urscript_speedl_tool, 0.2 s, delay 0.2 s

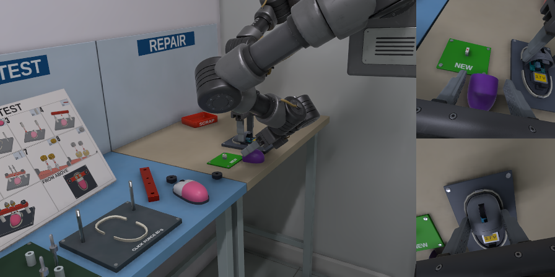R 104 441 1266, 0 100 0, 56 0 83, 52. L 110 437 1130, -64 64 43, 56 0 83, 64. Base. Camera 474, -2 33 94, 100 5 0

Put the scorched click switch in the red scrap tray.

speedl(in_tool([0.000, 0.000, 0.000, 0.00, 0.00, 0.00]), a=5) # right
rq_move(156) # right
speedl(in_tool([0.064, 0.159, 0.040, 0.00, 0.05, 0.00]), a=5) # left
rq_move(106) # left
set_base([0.000, 0.000, 0.00])
